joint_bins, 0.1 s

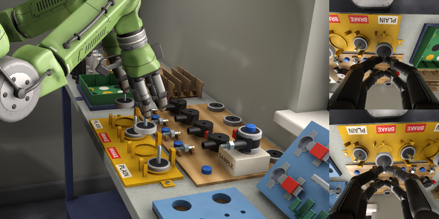R joints -35 -38 52 104 123 130 75, 371 -50 105, 31 0 -95, 1 100 0, 3, tips 18 -9 147, 18 11 147, -18 5 146, -18 -7 146. L joints -20 -46 55 108 131 123 65, 371 119 105, 31 0 -95, 1 100 0, 3, tips 18 9 147, 18 -10 147, -18 -6 146, -18 6 146. Torso joints 718. Base. Camera 60 -878 442, 35 86 -36, 93 -36 5

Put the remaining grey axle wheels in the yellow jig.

128 127 128 129 128 128 128 0 128 128 128 128 128 128 128 128 128 128 128 128 128 127 128 129 128 128 128 0 128 128 128 128 128 128 128 128 128 128 128 128 128 128 128 128
